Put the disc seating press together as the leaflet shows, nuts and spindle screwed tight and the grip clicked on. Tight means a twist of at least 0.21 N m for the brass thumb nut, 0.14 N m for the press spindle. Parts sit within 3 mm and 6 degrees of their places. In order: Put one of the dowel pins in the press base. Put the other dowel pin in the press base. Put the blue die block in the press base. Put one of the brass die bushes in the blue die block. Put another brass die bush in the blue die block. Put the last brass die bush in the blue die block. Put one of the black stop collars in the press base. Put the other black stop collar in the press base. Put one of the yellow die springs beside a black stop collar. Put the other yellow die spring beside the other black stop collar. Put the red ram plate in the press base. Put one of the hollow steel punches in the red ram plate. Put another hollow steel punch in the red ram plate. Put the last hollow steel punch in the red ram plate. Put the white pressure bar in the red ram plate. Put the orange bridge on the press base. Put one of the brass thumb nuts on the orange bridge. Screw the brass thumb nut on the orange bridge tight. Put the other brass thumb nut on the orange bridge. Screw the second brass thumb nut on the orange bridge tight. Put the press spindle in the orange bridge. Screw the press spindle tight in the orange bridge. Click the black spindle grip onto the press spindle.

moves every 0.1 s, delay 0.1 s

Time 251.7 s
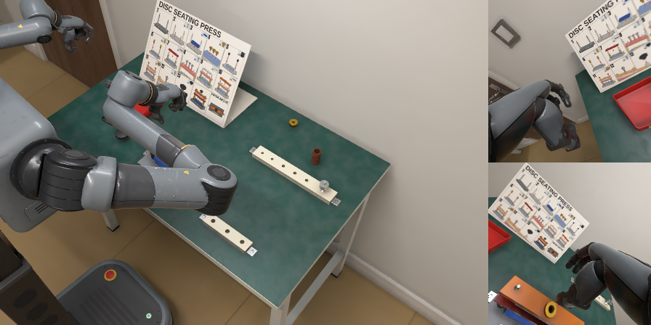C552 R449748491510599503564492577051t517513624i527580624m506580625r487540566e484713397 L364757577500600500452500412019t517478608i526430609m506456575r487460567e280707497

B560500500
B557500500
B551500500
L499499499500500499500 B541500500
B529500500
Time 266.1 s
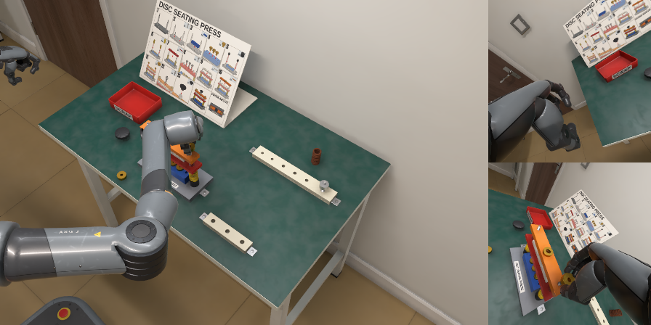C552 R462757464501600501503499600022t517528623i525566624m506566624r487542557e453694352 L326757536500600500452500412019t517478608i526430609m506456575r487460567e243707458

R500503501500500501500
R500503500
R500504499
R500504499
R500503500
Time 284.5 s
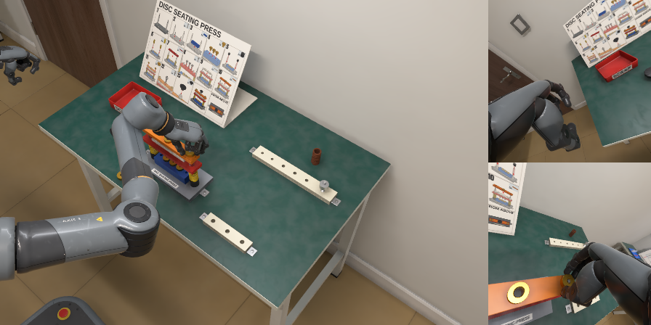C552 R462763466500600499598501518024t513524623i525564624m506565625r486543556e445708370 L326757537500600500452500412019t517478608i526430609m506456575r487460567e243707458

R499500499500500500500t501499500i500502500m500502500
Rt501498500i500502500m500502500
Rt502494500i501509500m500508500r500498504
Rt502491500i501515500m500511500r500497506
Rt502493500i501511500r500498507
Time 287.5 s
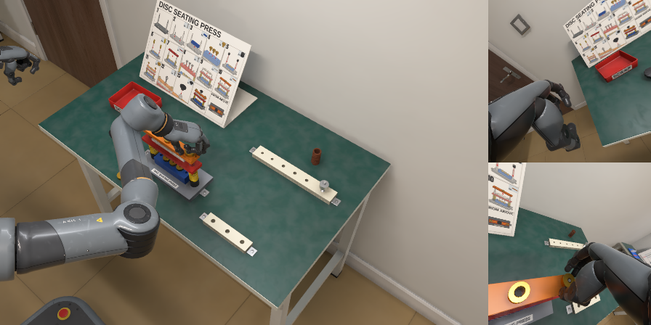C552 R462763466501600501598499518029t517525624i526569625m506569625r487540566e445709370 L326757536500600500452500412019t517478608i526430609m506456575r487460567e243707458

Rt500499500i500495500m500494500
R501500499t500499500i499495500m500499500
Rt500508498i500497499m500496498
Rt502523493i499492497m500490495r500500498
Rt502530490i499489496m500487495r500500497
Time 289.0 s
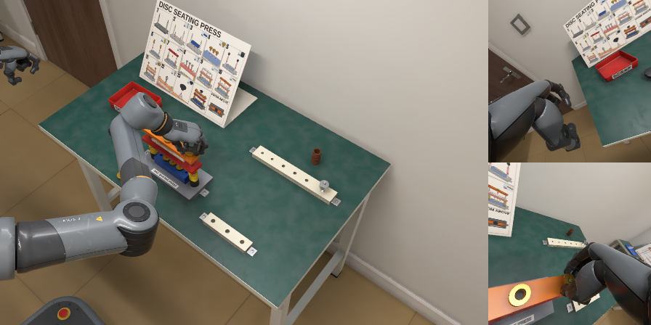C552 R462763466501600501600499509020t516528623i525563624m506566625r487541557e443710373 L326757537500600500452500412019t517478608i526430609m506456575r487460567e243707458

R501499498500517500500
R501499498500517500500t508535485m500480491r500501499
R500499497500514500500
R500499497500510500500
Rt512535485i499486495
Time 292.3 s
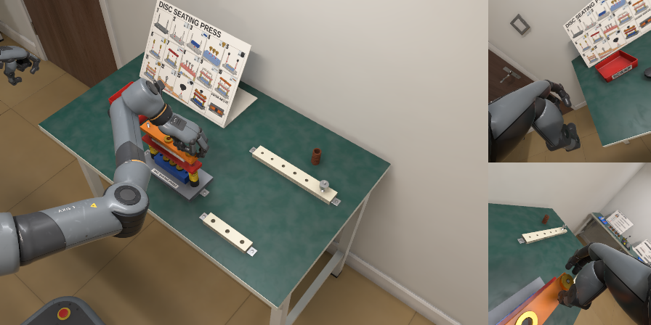C552 R462760466501600500595499470039t517521623i526576624m506576624r487540566e438709382 L326757536500600500452500412019t517478608i526430609m506456575r487460567e243707458

R478480504500494500500t500496500i500500501m500501500r500500501
R465489506500491500500i500501500
R456499507500488500500t499494501m500502501e497504502
R453507508500486500500e496505503
R452513508499485500500e493507505
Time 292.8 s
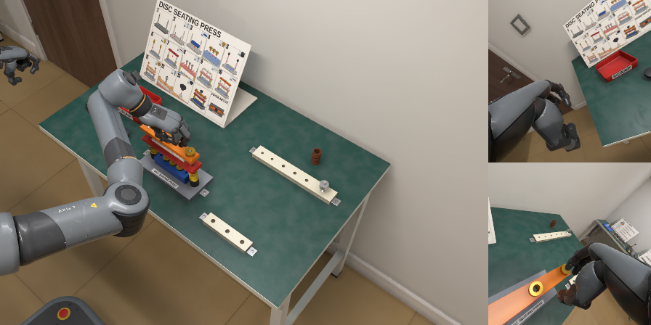C552 R445754468501600501599499486042t517518623i526576624m506576625r487540567e437710382 L326757536500600500452500412019t517478608i526430609m506456575r487460567e243707458

R453517508499484500500e492508505
R455520507500484501500
R457522507500484501500
R459526507500484500500
R461530506500484500500
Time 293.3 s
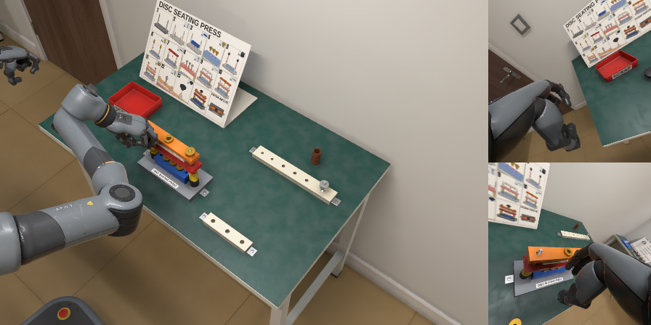C552 R422763472501600500599499513043t517517624i526576624m506576625r487540567e433714385 L326757536500600500452500412019t517478608i526430609m506456575r487460567e243707458

R466535505500484501500e491510503
R473538505501486501500e492509502
R481539503501488500500e492510500
R488537501500490500500e493510498
R494532501500492501500e495509498
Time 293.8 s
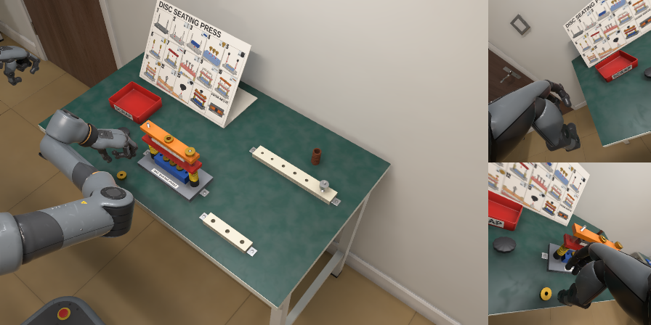C552 R405784474502600500591499541043t517517624i526576624m506576625r487540567e427721386 L326757536500600500452500412019t517478608i526430609m506456575r487460567e243707458

R498526501501495501500e496507498
R499520500501497500500
R500513499
R500507499
R500504500
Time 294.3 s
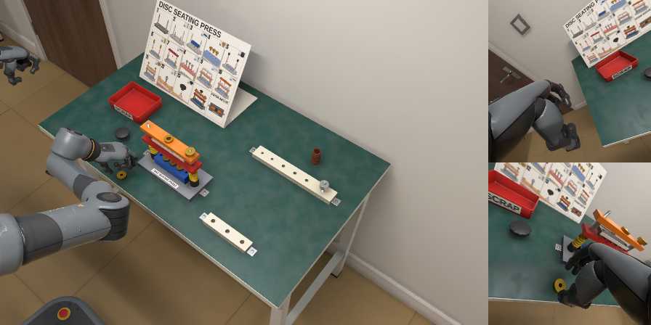C552 R404795475501600501588499547043t517517624i526576624m506576625r487540567e425724386 L326757536500600500452500412019t517478608i526430609m506456575r487460567e243707458

hold
hold
hold
R500507500
R500514500
R500516500500500501500
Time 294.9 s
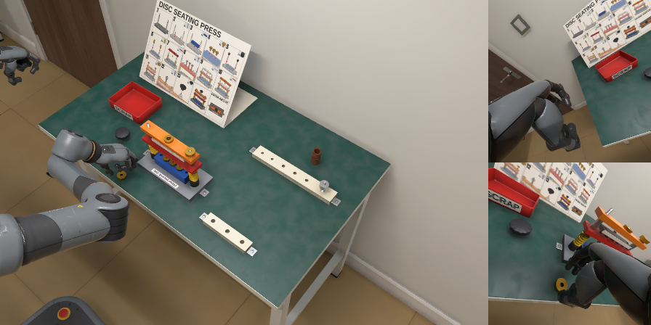C552 R404798475501600501588499547043t517517624i526576624m506576625r487540567e424725386 L326757536500600500452500412019t517478608i526430609m506456575r487460567e243707458

R500514500
R500510500500500500500
R500505500
R499502500
R500502499
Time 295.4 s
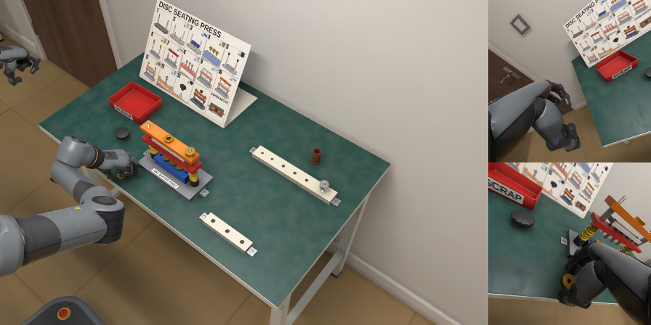C552 R404804475501600501588499547043t517517624i526576624m506576625r487540567e422727386 L326757536500600500452500412019t517478608i526430609m506456575r487460567e243707458

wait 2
R500500500
hold
Rt500504500i500498500m500497500
Rt500506500i500496500m500495500
Rt500506500i500496500m500495500
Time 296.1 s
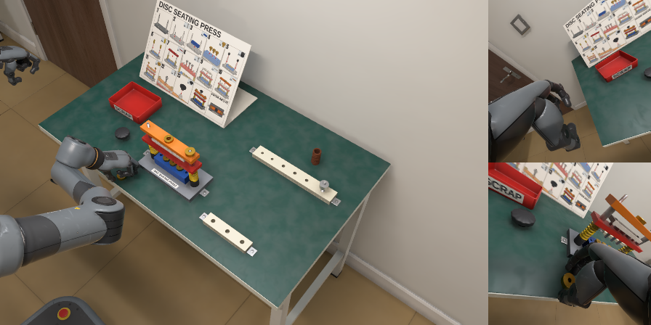C552 R404804475500600501588499547037t516520624i526574624m506573625r487540567e422727386 L326757536500600500452500412019t517478608i526430609m506456575r487460567e243707458

Rt500505500i500496500m500495500
Rt500505500i500496500m500495500
Rt500505500i500496500m500495500
Rt501500500i500496500m500495500
Rt500499500i500496501m500499500
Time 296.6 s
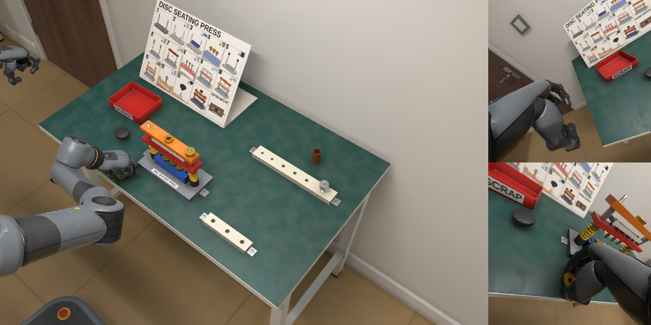C552 R403804475500600501588499547026t516525624i525568624m506567625r487540567e422727386 L326757536500600500452500412019t517478608i526430609m506456575r487460567e243707458

Ri500496500
Ri500495500
Rt500502499i500498499m500498499
Rt501509498i500496499m500495498r500500499
Rt501516496i499493498m500493497r500500497
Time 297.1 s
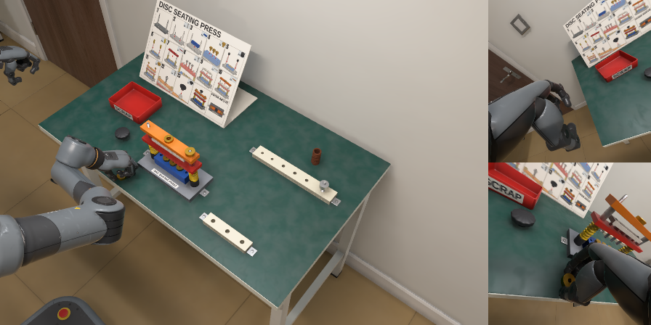C552 R404804475500600501588499547024t517524624i525565625m506565624r487540566e422727386 L326757536500600500452500412019t517478608i526430609m506456575r487460567e243707458

Rt501518496i499492498m500493498
Rm500493498r500500497
Rt501513497i499493498m500494498r500500497
Rr500500497
Rr500500497
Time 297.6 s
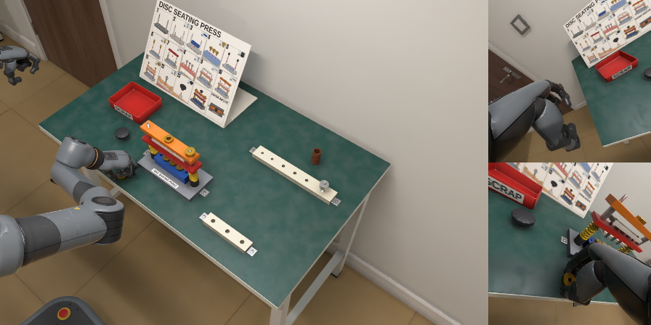C552 R403804475500600501588499547022t516526623i525564625m506565625r487540561e422727386 L326757536500600500452500412019t517478608i526430609m506456575r487460567e243707458

Rr500500497
R500498500
R500492500500499500500r500501498
R500484500500498500500e509491500
R501476500500494500500
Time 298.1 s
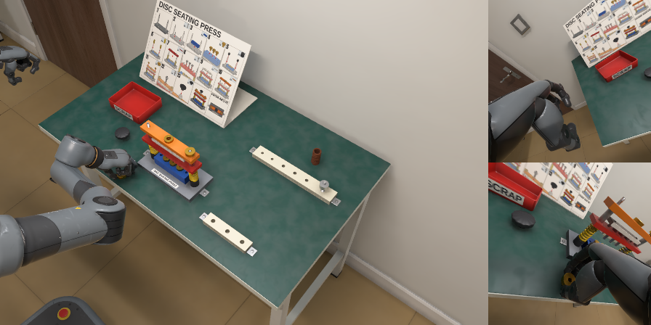C552 R403802475500600501588499548022t516526623i525564625m506565625r487541558e422726386 L326757537500600500452500412019t517478608i526430609m506456575r487460567e243707458

R502469500500490500500t502513497r500501499
R502465501499486500500t502515496i499492497m500492497
R503463502499483500500t502517495i499491497r500501499e522478493
R505464503500482500500t502518495i499490497m500491496e522475493
R506464504500482500500e520475493
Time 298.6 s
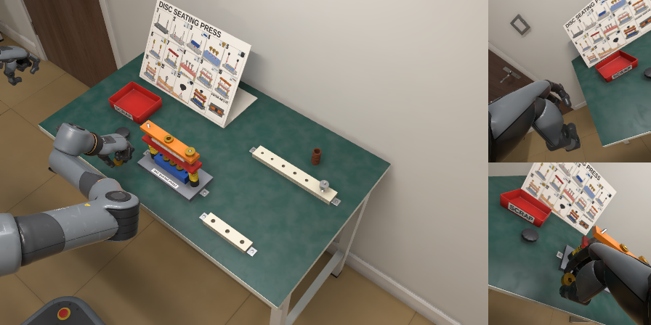C552 R405782476501600501571499570022t517527623i525564624m506565624r486542557e435715382 L326757536500600500452500412019t517478608i526430609m506456575r487460567e243707458

R508466505500483500500e518477492
R510468507500483500500e516477492
R512470509500482501500
R514470510500482501500
R517472511500482500500
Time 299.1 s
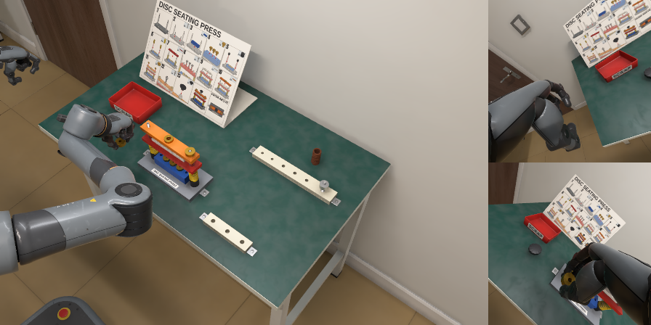C552 R411765480500600500544500590022t517527623i525564624m506565624r486542556e443702378 L326757536500600500452500412019t517478608i526430609m506456575r487460567e243707458

R519473513500482500500
R522476514499483500500
R524478516500483501500
R525483517501485501500e502481503
R524491517501487500500
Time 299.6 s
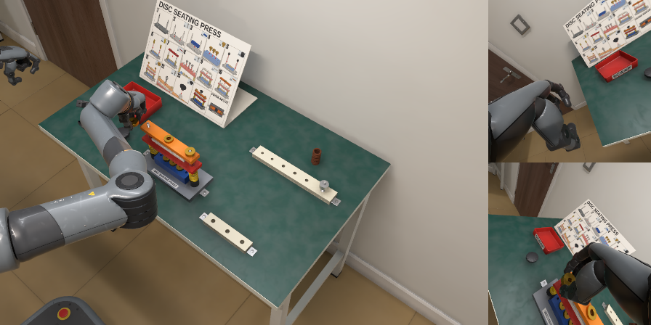C552 R422753488500600500514500599022t517527623i525564624m506565624r486542556e446691378 L326757536500600500452500412019t517478608i526430609m506456575r487460567e243707458

R519502513500490500500
R512512509500494500500
R507513504500497500500
R503510501
R500505500
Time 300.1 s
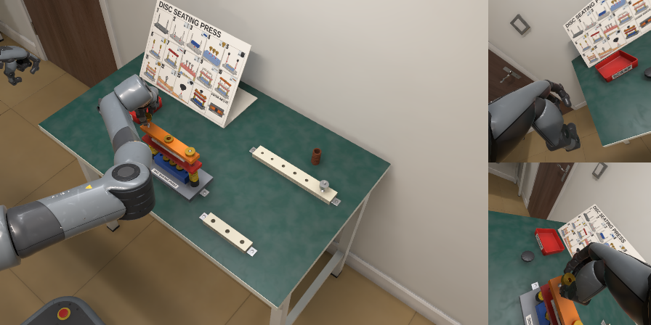C552 R429757493500600499503501600022t517527623i525564624m506565624r486542556e444691381 L326757537500600500452500412019t517478608i526430609m506456575r487460567e243707458

R499503499
hold
hold
hold
R500501499
R500502499500501500500
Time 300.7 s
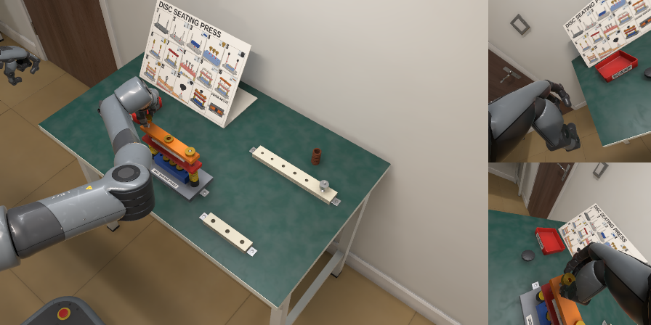C552 R428758493500600500503500600022t517527623i525564624m506565624r486542556e444692381 L326757537500600500452500412019t517478608i526430609m506456575r487460567e243707458

R500503499
R499503499t500518495m500492497
R500504500
R500504500
R500503500
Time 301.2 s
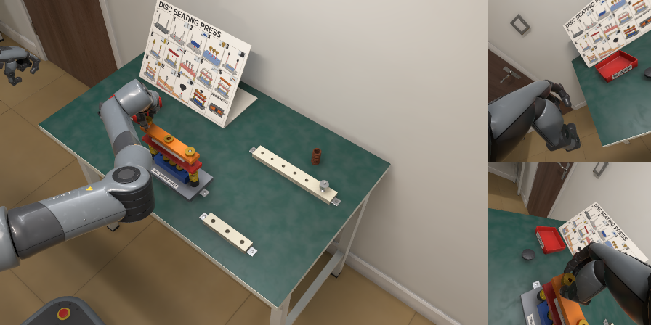C552 R428760492500600500504500600022t516527623i525564624m506565624r486542556e444694381 L326757536500600500452500412019t517478608i526430609m506456575r487460567e243707458

R500502500
hold
hold
hold
R500502500
R501504500499499500500t503518495
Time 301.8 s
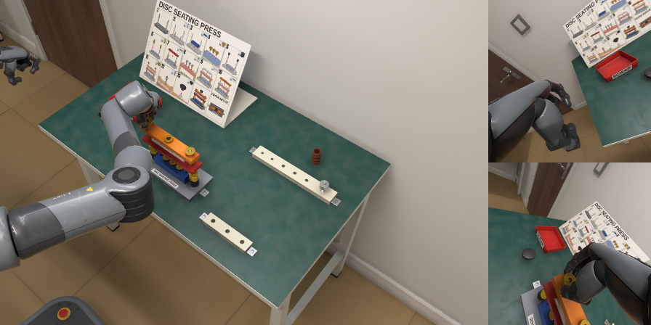C552 R428761492500600500504500600022t516527623i525564624m506565624r486542556e444694381 L326757536500600500452500412019t517478608i526430609m506456575r487460567e243707458

R501504500
hold
R500501499
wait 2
Rt501509498i500495499m500496499
R500500500t499500500i500499500m500499500
Rt500499500i500501500m500501500
Rt500499500i500502500m500502500
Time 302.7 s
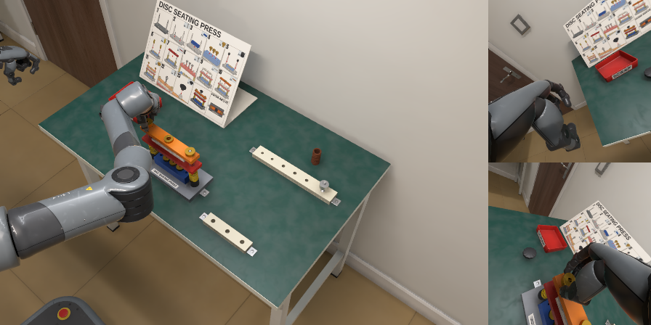C552 R428762493500600499503501600025t516525624i525565625m506566625r486542556e443695382 L326757536500600500452500412019t517478608i526430609m506456575r487460567e243707458

Rt500499500i500502500m500502500
R501501499501500499500t500498500i500503500m500503500
R501501500t500492500i501510500m500508500r500499504
R501501500501501500500t500491500i501511500m500510500r500498506
R500501500i501508500r500498507
Rt500497500i500503500r500499505
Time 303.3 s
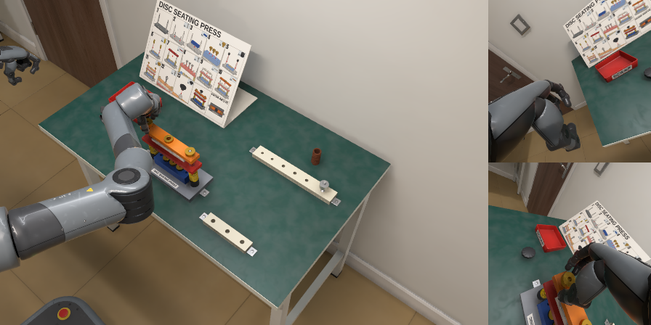C552 R429763492500600500504500600043t516517624i526577625m506576625r487541561e443695381 L326757536500600500452500412019t517478608i526430609m506456575r487460567e243707458

Rr500500504
hold
R500500501
R499499508r500500501
R497498515500499500500
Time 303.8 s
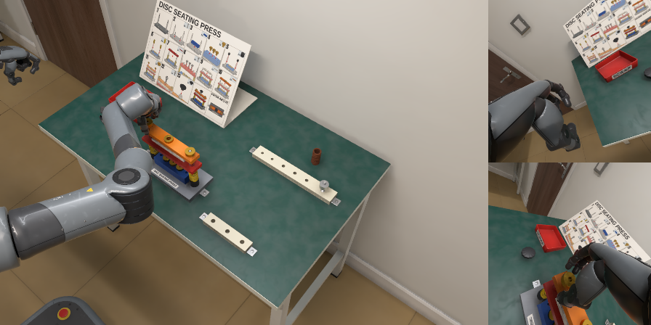C552 R428763494500600500504500600047t516515624i526578625m506578625r487540566e443696382 L326757536500600500452500412019t517478608i526430609m506456575r487460567e243707458

R492499517
R488499517t501502500
R492499519t502508500
R501499521t501511500e487497516
R512499517t499513499
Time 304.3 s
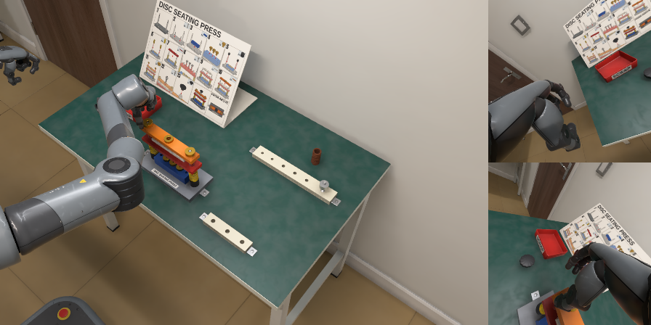C552 R424763501500600500503500600053t519509624i526578625m506578625r487540567e438696389 L326757536500600500452500412019t517478608i526430609m506456575r487460567e243707459

R519500510t498510499
R521501499t497505499
R518500489t497501500
R512500480t498497500 L501499498
R503501477t498493501
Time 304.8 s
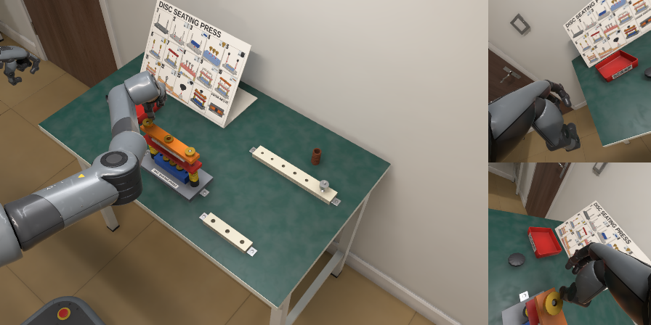C552 R433763503500600500503500600036t517526622i526578625m506578625r487540567e436695392 L326757537500600500452500412019t517478608i526430609m506456575r487460567e243707458

R491501482t500489501
R480501490t501488501 L499499499
R476500500t504491501
R477500510t507496501e493498509
R484499518t507502501 L497501502
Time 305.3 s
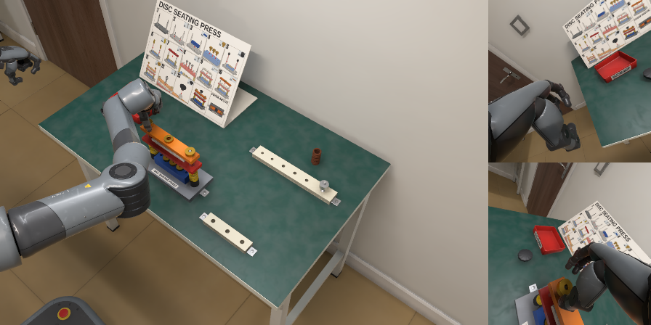C552 R427763498500600500503500600056t513506623i526578625m506578625r487540567e440695387 L327757536500600500452500412019t517478608i526430609m506456575r487460567e243707459

R495499522t506508501 L498501502
R508500519t503512500
R517500512t500512500
R522500500t497508499 L503499499
R521500490 L503499499
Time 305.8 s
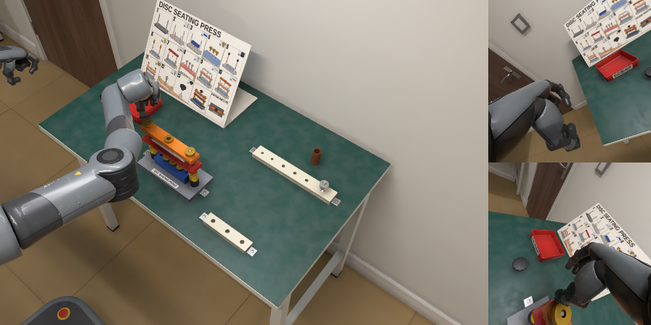C552 R428763506500600500503500600044t522518624i526578625m506578625r487540567e434695393 L325757537500600500452500412019t517478608i526430609m506456575r487460567e243707458

R515500482t495499500 L502499499
R507501477t495494501
R494502479t496489501
R482502485t499486502
R476501497t502487501
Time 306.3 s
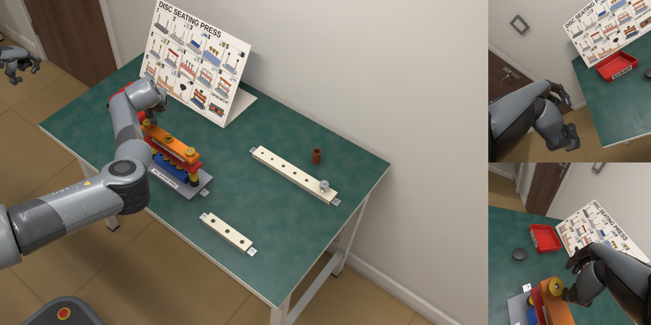C552 R432763497501600500503500600044t511518623i526578625m506578625r487540567e441695385 L327757536500600500452500412019t517478608i526430609m506456575r487460567e243707459

R476500508t505492501e493501511 L497500500
R483500518t506498500e488499517 L496501501
R492499522t506505500e486499519
R504499520t504511500e487499516
R515499514t501513500
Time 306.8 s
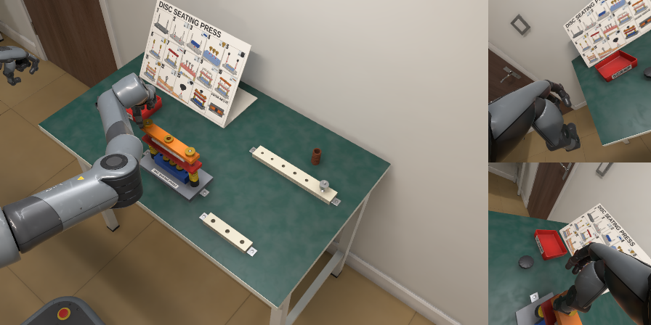C552 R425763504500600500503500600055t521507623i526578625m506578625r487540567e435695392 L325757536500600500452500412019t517478608i526430609m506456575r487460567e243707458

R522500503t498511500 L503500500
R523500493t496508500
R518501483t494503500 L502499499
R510502478t494497500 L502499499
R497502478t495491501
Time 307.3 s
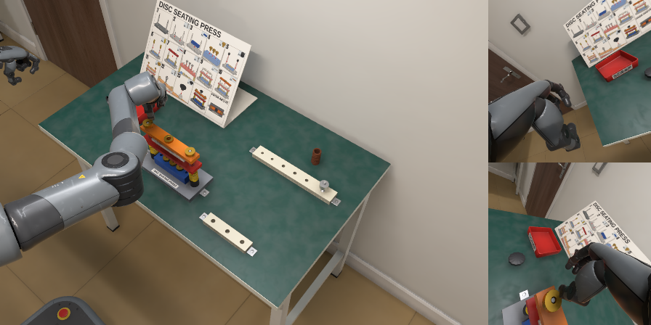C552 R433762502500600500503500600034t518527622i526578625m506578625r487540567e437695391 L326757537500600500452500412019t517478608i526430609m506456575r487460567e243707458

R484502483t498488501
R478501495t501488501
R475500506t504491501 L497500500
R480499516t506497501 L496501501
R489499522t507504501 L497501501
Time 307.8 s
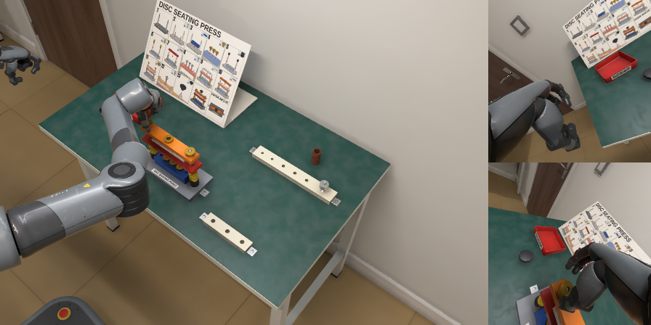C552 R426763499500600500503500600058t513504623i526578625m506578625r487540567e439696388 L327757536500600500452500412019t517478608i526430609m506456575r487460567e243707459

R502499521t506510501e487496517
R513499516501500500500t502515500
R520500507t499513499
R523501496t496509499 L503499500
R518500485t496503500 L503499499
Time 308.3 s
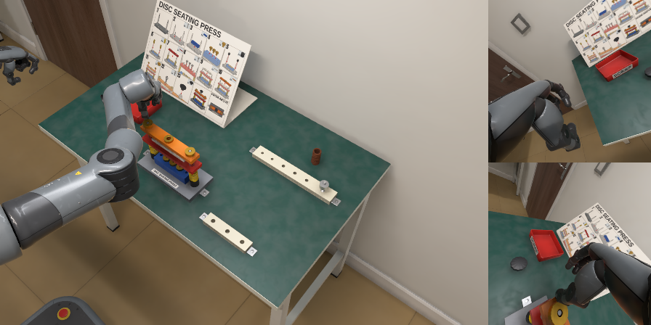C552 R430763505500600500503500600041t521521623i526578625m506578625r487540567e435695393 L326757537500600500452500412019t517478608i526430609m506456575r487460567e243707458

R511500479t496499500 L502499498
R498501478t496494501
R487501482t498489501
R479501492t501488501
R474501503t504489501 L497500500
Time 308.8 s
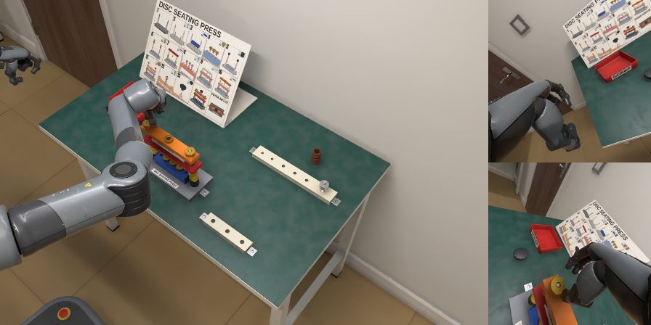C552 R432763497501600501503499600043t511519623i526578625m506578625r487540567e441695385 L327757536500600500452500412019t517478608i526430609m506456575r487460567e243707459

R478500513t507495501
R486499521t508502501 L497501502
R499499522t506509501 L498501502
R510500518t502513500e488498516 L500501501
R519500508t499512500e495496507 L502500500
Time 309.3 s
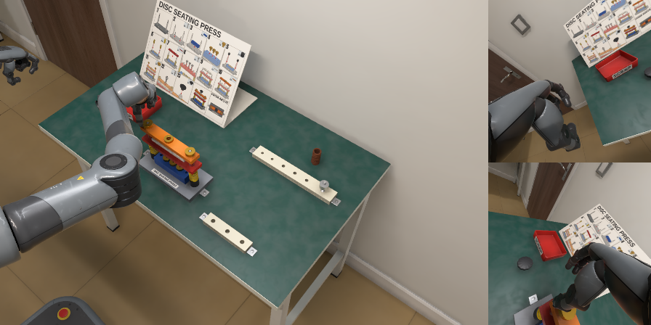C552 R425763504500600500503500600054t521508624i526578625m506578625r487540567e436696391 L325757536500600500452500412019t517478608i526430609m506456575r487460567e243707458

R523499498t497509499 L503499499
R519500487t496504499 L503499499
R514500484t495499500
R506501498t496494501 L501499499
R500501513t497491501
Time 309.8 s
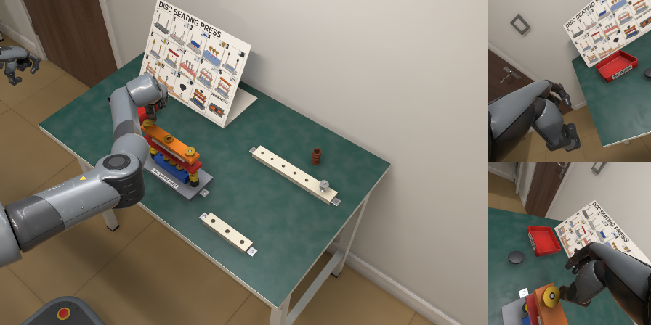C552 R434763502500600500503500600041t517521623i526578625m506578625r487540567e437695390 L327757536500600500452500412019t517478608i526430609m506456575r487460567e243707459

R502499507t499494500
R507500489t500497500 L497501501
R505500475
R496499471t501499500
R485500477e513498482
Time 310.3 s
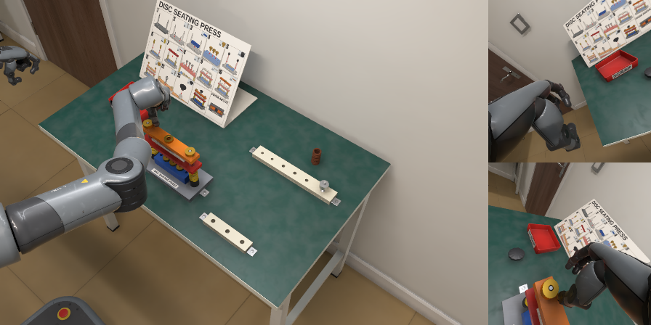C552 R435763497500600501503499600046t516516623i526578625m506578625r487540567e441695384 L326757536500600500452500412019t517478608i526430609m506456575r487460567e243707458

R479501487e507497490
R484501495 L499501502
R493501498
R498500499
hold
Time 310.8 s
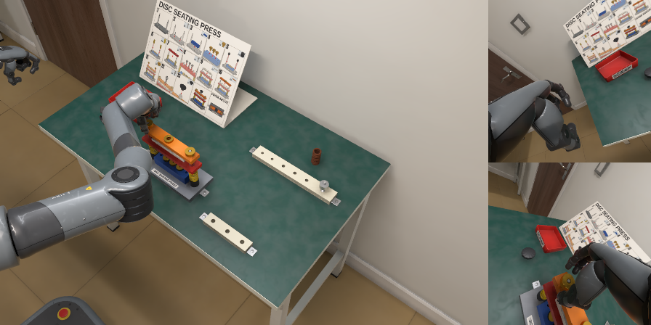C552 R428763493501600501503499600047t517515623i526578625m506578625r487540567e443695381 L326757537500600500452500412019t517478608i526430609m506456575r487460567e243707458

hold
hold
hold
hold
R500499507
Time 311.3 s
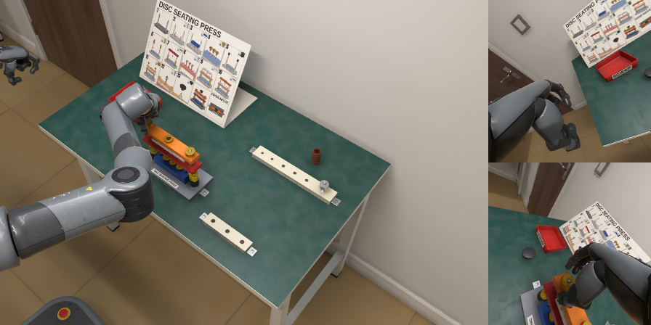C552 R428763493500600500503500600047t517515623i526578625m506578625r487540567e443695381 L326757537500600500452500412019t517478608i526430609m506456575r487460567e243707458

R499499514499501500500
R493499515
R489499514500500500500t500502500
R491500516t501507500
R497500518t501510500
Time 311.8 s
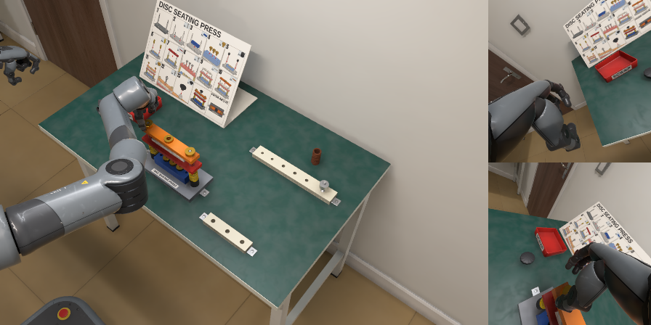C552 R425763499500600499503501600055t516507623i526578625m506578625r487540567e440695387 L326757536500600500452500412019t517478608i526430609m506456575r487460567e243707458

R506499517t500512500
R510500513t498512500
R499500499t497508499
R485500485
R489500476t499497500
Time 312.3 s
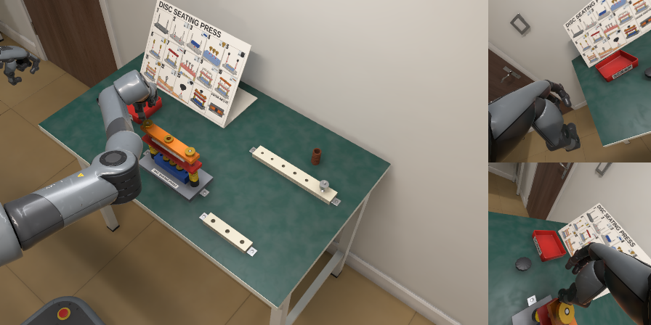C552 R423763502500600500503500600041t517521623i526578625m506578625r487540567e437696390 L326757537500600500452500412019t517478608i526430609m506456575r487460567e243707458

R501499475t500495501e516496479
R513500480e514493481
R518501486e510495485
R514501493t500499500
R506500497
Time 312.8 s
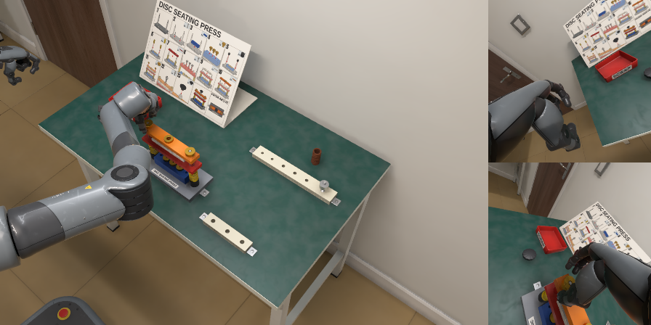C552 R428763493500600500503500600046t517516624i526578625m506578625r487540567e443694382 L326757536500600500452500412019t517478608i526430609m506456575r487460567e243707458

R501500499
hold
hold
hold
Rt500503500i500497500m500497500
Rt500505500i499495500m500495500
